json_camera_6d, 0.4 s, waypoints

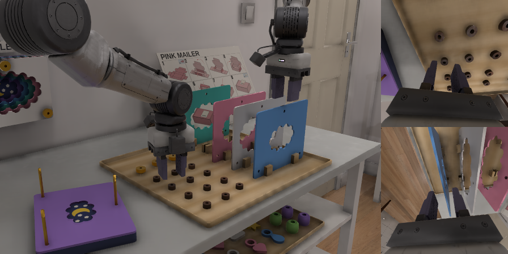R 237 -82 940, 0 95 30, -67 -22 70, 34. L -43 100 865, 0 96 29, 92 -11 37, 32. Base. Camera 400, 0 -96 -29
{"right": {"position": [0.237, -0.082, 0.940], "rotation": [-0.738, 0.199, -0.645, -0.675, -0.223, 0.704], "gripper": 0.034}, "left": {"position": [-0.043, 0.100, 0.865], "rotation": [-0.385, -0.271, 0.882, 0.923, -0.113, 0.368], "gripper": 0.032}, "base": [0.000, 0.000, 0.000]}

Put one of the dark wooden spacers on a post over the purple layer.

{"right": {"position": [0.237, -0.082, 0.940], "rotation": [-0.738, 0.199, -0.645, -0.675, -0.222, 0.704], "gripper": 0.034}, "left": {"position": [-0.045, 0.126, 0.873], "rotation": [-0.377, -0.272, 0.885, 0.926, -0.110, 0.361], "gripper": 0.000}, "base": [0.000, 0.000, 0.000]}
